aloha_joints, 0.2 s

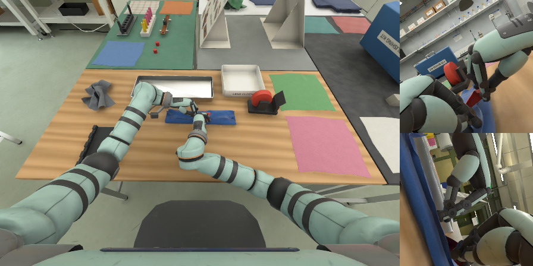R joints 33 8 -58 100 -15 -111 86, 483 -25 857, 56 -43 -70, 81 13 57, 0, tips 12 43 104, 19 39 104, 2 39 106. L joints 44 16 -15 68 115 -93 -27, 510 22 850, -23 -50 -83, -23 86 -45, 0, tips 11 -48 100, 18 -37 103, 2 -38 105. Torso joints 239. Base. Head 0 52. Camera 134 1 1348, 51 0 -86, 0 -100 0
[0.762, 0.271, -0.257, 1.194, 2.015, -1.617, -0.474, 0.00, 0.011, -0.048, 0.100, 0.018, -0.037, 0.103, 0.002, -0.038, 0.105, 0.585, 0.138, -1.013, 1.748, -0.259, -1.936, 1.496, 0.00, 0.012, 0.043, 0.104, 0.019, 0.039, 0.104, 0.002, 0.039, 0.106, 0.239, 0.000, 0.000, 0.000, -0.001, 0.900]

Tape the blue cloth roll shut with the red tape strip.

[0.762, 0.270, -0.257, 1.193, 2.015, -1.617, -0.475, 0.00, 0.015, -0.060, 0.093, 0.015, -0.025, 0.097, 0.005, -0.031, 0.101, 0.581, 0.132, -0.996, 1.752, -0.228, -1.938, 1.471, 0.00, 0.015, 0.060, 0.095, 0.016, 0.028, 0.098, 0.004, 0.032, 0.102, 0.239, 0.000, 0.000, 0.000, 0.000, 0.899]
